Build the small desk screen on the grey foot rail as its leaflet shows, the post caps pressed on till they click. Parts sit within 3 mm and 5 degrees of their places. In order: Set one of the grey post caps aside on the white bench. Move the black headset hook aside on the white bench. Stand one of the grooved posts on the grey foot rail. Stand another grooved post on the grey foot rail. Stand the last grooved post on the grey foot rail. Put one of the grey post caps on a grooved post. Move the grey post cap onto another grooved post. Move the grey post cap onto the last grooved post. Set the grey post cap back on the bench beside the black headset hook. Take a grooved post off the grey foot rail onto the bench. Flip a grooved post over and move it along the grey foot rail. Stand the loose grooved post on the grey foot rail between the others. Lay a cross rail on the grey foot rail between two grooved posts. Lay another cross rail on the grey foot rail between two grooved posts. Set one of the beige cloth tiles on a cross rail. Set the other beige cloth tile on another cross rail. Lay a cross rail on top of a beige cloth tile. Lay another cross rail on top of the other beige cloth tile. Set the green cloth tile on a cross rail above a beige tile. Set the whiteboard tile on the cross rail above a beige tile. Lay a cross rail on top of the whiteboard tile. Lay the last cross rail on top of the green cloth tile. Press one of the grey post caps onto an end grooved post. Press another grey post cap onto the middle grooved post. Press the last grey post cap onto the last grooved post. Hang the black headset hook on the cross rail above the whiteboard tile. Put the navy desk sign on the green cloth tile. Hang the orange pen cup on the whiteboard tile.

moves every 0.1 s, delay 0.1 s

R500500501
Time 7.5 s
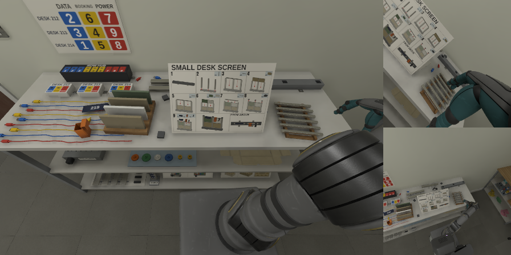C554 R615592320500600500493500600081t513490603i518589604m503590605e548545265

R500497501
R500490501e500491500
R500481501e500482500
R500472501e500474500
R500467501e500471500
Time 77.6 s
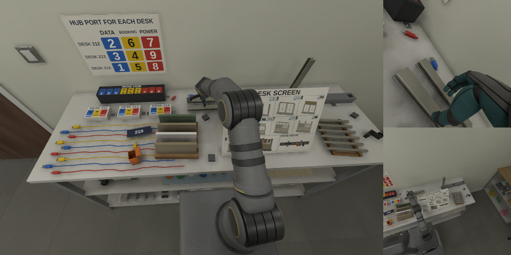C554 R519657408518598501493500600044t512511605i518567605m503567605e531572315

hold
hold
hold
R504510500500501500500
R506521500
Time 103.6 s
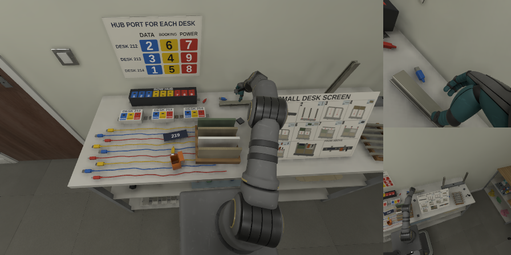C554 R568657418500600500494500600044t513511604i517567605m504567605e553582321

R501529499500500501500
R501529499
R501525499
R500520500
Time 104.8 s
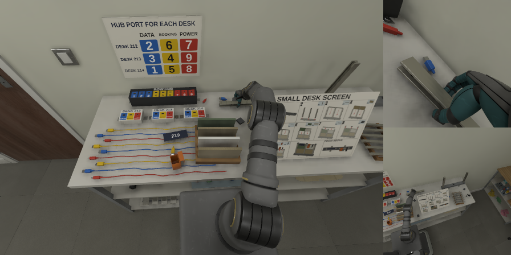C554 R568669418499600500494500600034t513516604i517563605m504563605e555588323

Rt500504500i500496500m500496500
Rm500496500
Rt500504500i500497500m500496500
Ri500497500m500496500
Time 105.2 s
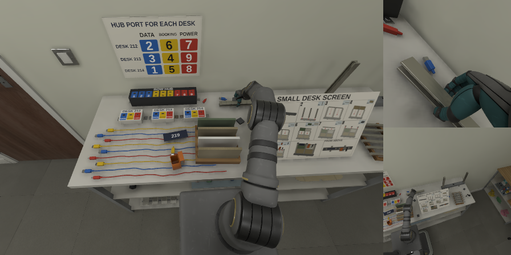C554 R568669418499600500494500600026t513520604i517559605m504558605e555588323

Rt500504500i500497500m500496500
Rt500504500i500497500m500496500
Rt499504500i500497500m500496500
Rt499504500i500497500m500496500
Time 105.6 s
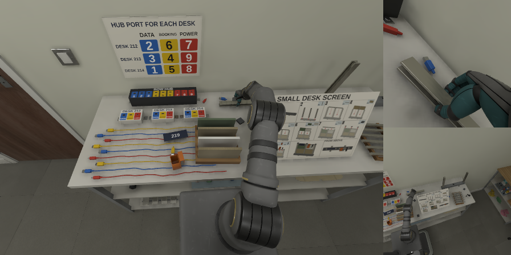C554 R568669418499600500494500600018t513524605i517555605m504554605e555588323

Rt500499500i500501500m500496500
Rt500505499i500498500m499500500
Rt501513496i500493498m500498499
Rt502522492i500487496m500496498
Rt502521492m500494497
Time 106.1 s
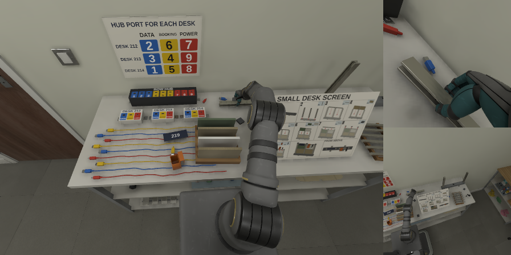C554 R568669418499600500494500600013t513527604i518554605m503553605e555588323

Ri499486495m500493497
hold
hold
R500486500
R500473500
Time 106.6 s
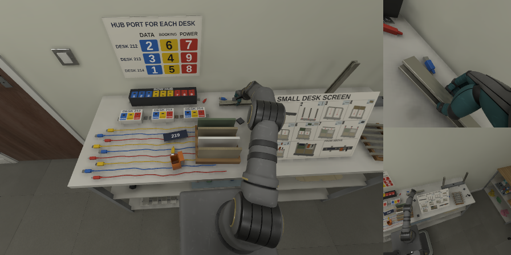C554 R568669418499600500494500600012t513529603i517554605m503552604e555588323

R500460500
R499455499501501500500
R494451495504504503500
R489447491507508505500
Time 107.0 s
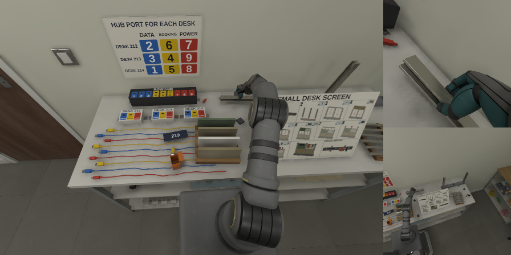C554 R568658418499600501494499600012t513529603i517554605m503552604e554583321

R484443487511512508500
R480440485514514510500
R477438483515515511500
R477438483516516511500
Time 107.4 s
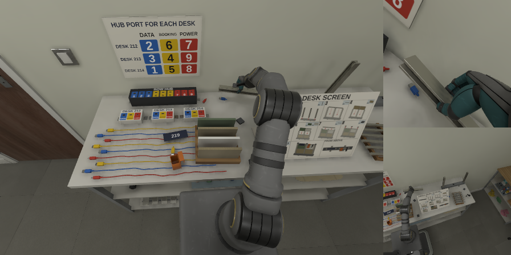C554 R562639414490598515509486599012t513529603i517554605m503552604e551566310

R475438483516516511500
R475438485517516511500
R474439486517515512500
R474440487518515512500
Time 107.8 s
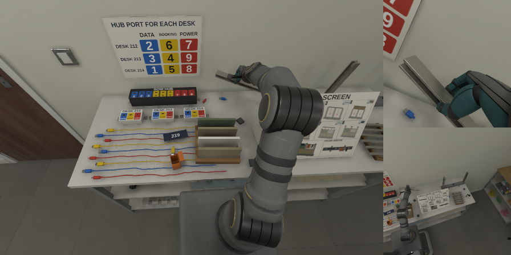C554 R554619410483592535528471591012t513529603i517554605m503552604e547555297

R474442489518514512500
R474443491519514512500
R475446494519513512500
R474450497520512512500
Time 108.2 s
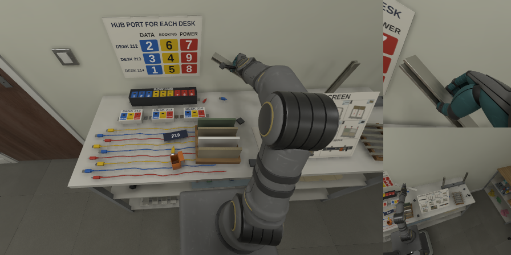C554 R546603408479582553544460580012t513529603i517554605m503552604e543550289

R475456500520511512500
R475463503520510512500
R478472506518508511500t501517494
R481481507515506510500
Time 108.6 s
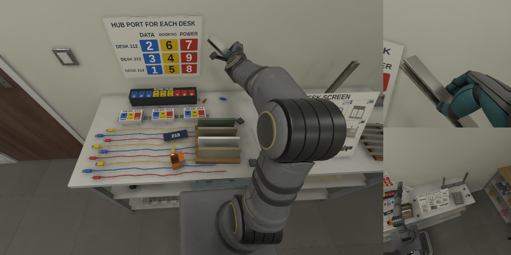C554 R538588409476564573560451563012t513529603i517554605m503552604e540548283

R488490506510504507500
R494495503506502504500
hold
hold
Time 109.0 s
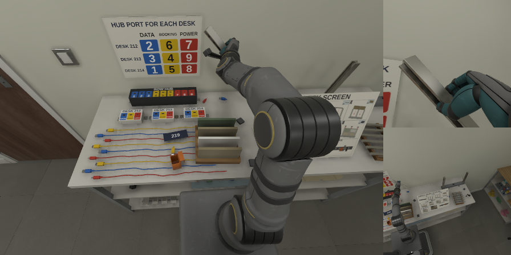C554 R534586410475556579565449556012t513529603i517554605m503552604e540548284

hold
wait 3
R501500501
hold
hold
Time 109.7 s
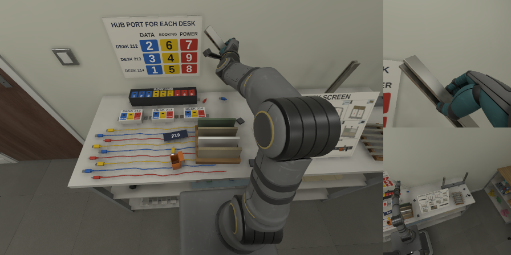C554 R534586410475556579565449556012t513529603i517554605m503552604e540548285

hold
hold
B500499500
B499495500
B499489500
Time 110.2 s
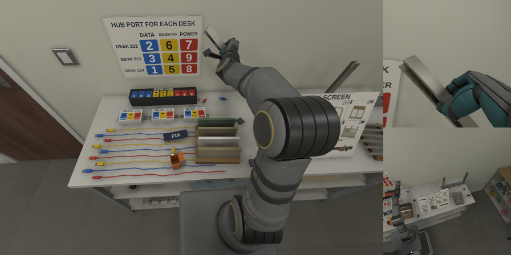C554 R534586410475556579565449556012t513529603i517554605m503552604e540548285

B498483500
B497477500
B496472500
B495466500
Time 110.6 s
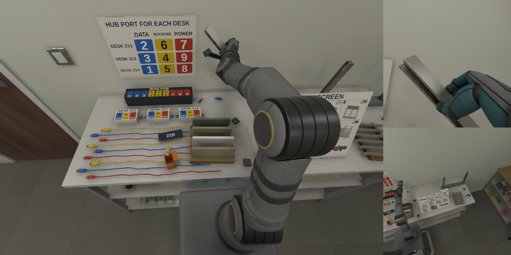C554 R534586410475556579565449556012t513529603i517554605m503552604e540548285

B494461500
B494455500
B493450500
B492446500
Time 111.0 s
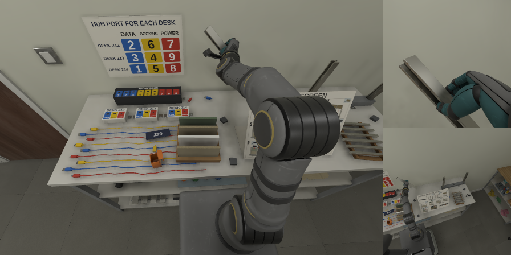C554 R535586410475556579565449556012t513529603i517554605m503552604e540548285

B492442499
B492438499
B491435500
B490432500
